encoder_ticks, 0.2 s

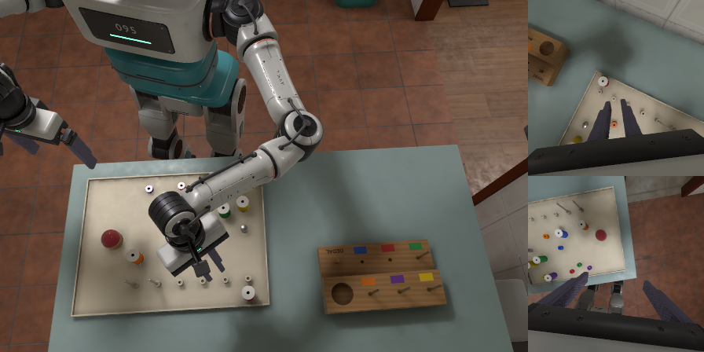R joints 110 22 -84 91 -71 102 -108, 435 -68 243, 0 0 -100, 0 -100 0, 128. L joints 85 40 -71 81 68 -105 -92, 577 308 136, 15 21 -97, 79 -61 -1, 23. Torso joints 392. Base. Camera 691 455 1030, -37 -10 -92, -25 97 0
3302,2298,1087,3080,1244,3214,817,128,3016,2499,1237,2966,2822,853,997,23,392,0,0,2048

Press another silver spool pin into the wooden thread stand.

3303,2298,1087,3080,1244,3213,817,128,3023,2408,1233,2907,2806,856,1024,23,392,0,0,2048
